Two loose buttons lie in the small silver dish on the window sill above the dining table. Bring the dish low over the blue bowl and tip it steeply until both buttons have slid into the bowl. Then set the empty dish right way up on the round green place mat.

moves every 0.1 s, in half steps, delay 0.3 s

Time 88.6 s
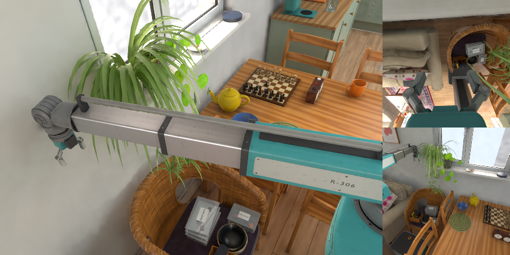C544 R391672404500600500555500584070e414623396

hold
R509500496
R525500491
R544498486
R561498480
R579500475
R594500470
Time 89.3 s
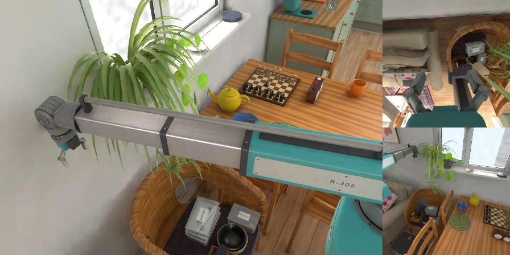C544 R394672403500600500555500584070e417623395

R602500467
R602500467
R602500469
R605500472
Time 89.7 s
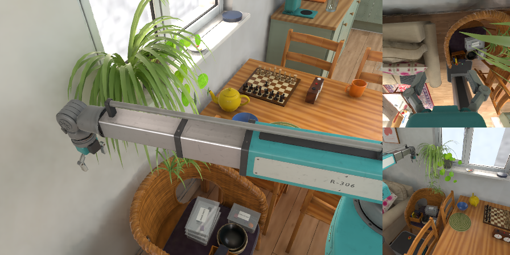C544 R413672397500600500555500584070e434623390

R607500482500504500500
R606500493500506500500
R606500503500508498500
R604500513500512498500
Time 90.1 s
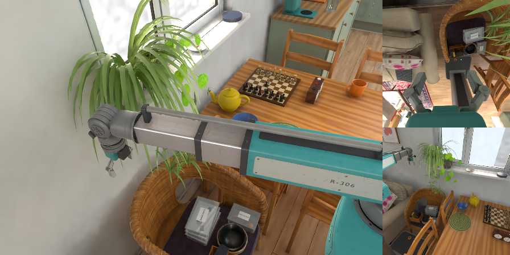C544 R436672391500600500555500583070e457623383

R602500526500514500500
R602500536500516500500
R598500545500520498500
R593500552500522498500
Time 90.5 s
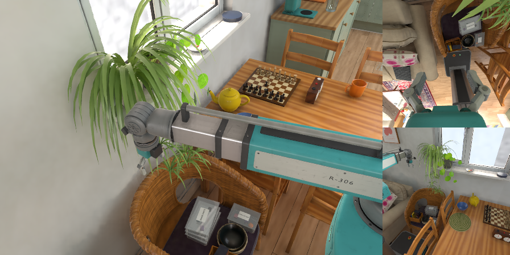C544 R459672392500600500562500579070e480623382

R587500561500522500500
R584500568502524500500
R579500573502526500500
R573500578502528498500
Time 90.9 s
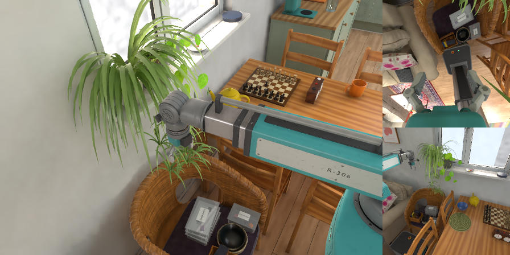C544 R481672403500600499573501568070e500623389

R570500581500528498500
R570500583500528500500
R574500580502530500500
R575500578502530502500
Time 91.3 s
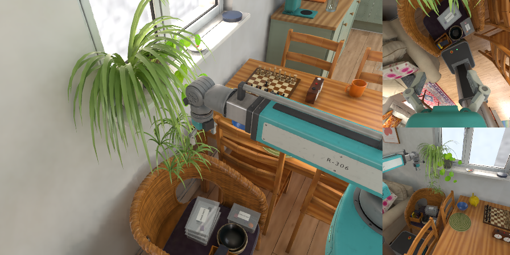C544 R498672419500600499585500552070e516623401

R573500578501530506500
R573498576500532510500
R565498575499532516500
R555496575502530520500
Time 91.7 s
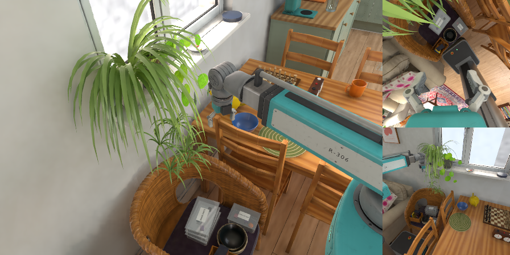C544 R515672436498600500595502532070e530623415

R541494580502528522500
R530492586502528522492
R521490594502526524500
R515488601505524526483
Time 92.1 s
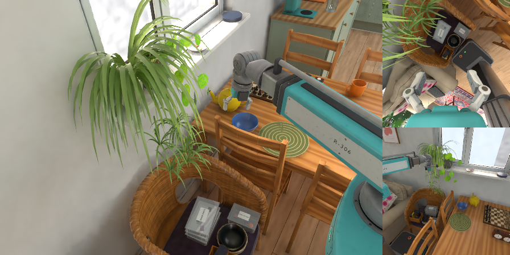C544 R529672453484599501598516509070e546623428

R507486604505524526500
R501484606505522526484
R497484606506518523500
R493484607506516521483
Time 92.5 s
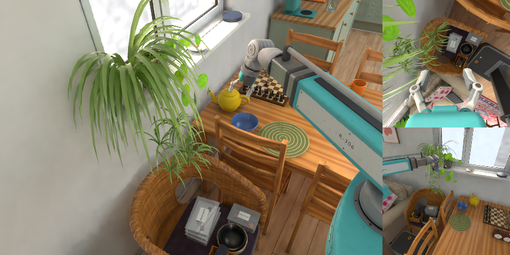C544 R533669474466594508593534490054e557623444

R489482608504514520500
R485482606503512518487
R481484605505512517500
R475484604505510515488
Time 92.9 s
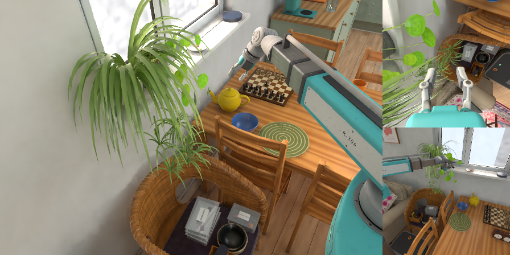C544 R532666498452586516584550479033e562624463

R470484603503508514500
R466486602503506514495
R466488600504504511500
R466488600504504509500
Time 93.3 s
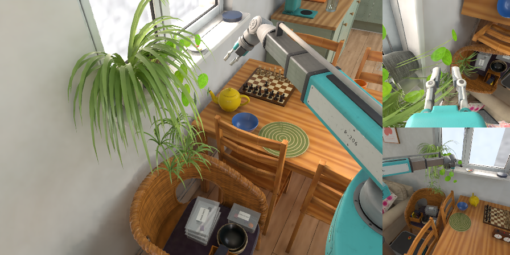C544 R527662521444579522575561474018e561624483

R466488602501504508500
R466490602501504508500
R468492602
R470494601501502504500
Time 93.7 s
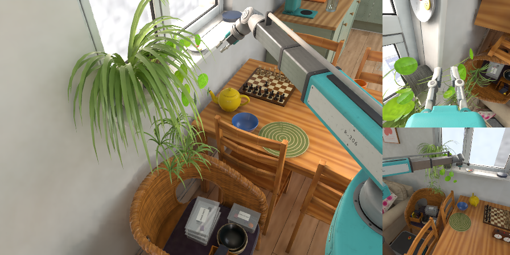C544 R520660544438574526569567473015e556624504

R475496594501502504500
R478498581
R483496562
R488496545500500502500
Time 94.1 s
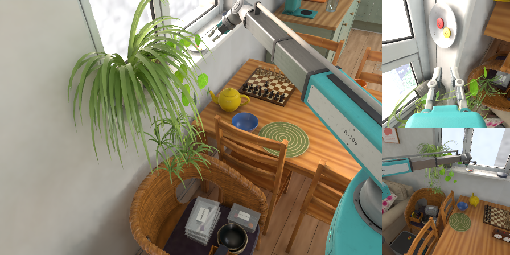C544 R513658567436572527566570472015e550623526

R495498525
hold
R500500500
hold
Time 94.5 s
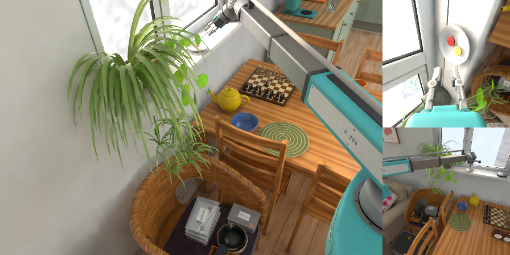C544 R509658580435571527565571472015e547623541

R500500500
R500504500
R500518500e500518498
R500534500e500534498
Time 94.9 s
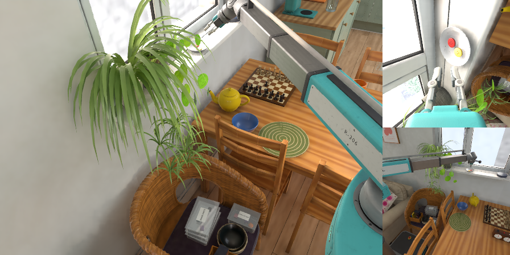C544 R509658580435571527565571472015e546623542

R500548500e498542500
R500554500e496544501
R500554500e496544501
R500550500e498542500
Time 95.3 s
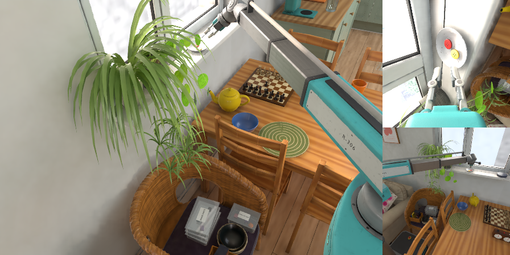C544 R509663580435571528565571472015e546627542

R500540500e504542497
R500524500e504528497
hold
hold
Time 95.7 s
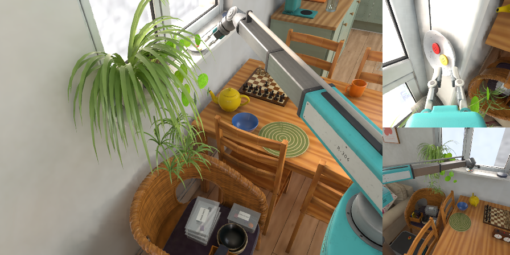C544 R509674580436571527566570472015e546638542

hold
hold
R510500500500500498500
R518504499499502496500
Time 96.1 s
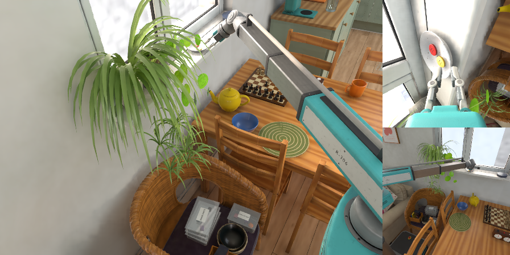C544 R509676580435571528565571472015e546641542

R507512503498502490500
R491518506495500487500
R485516507494500487500
R491510504496500491500
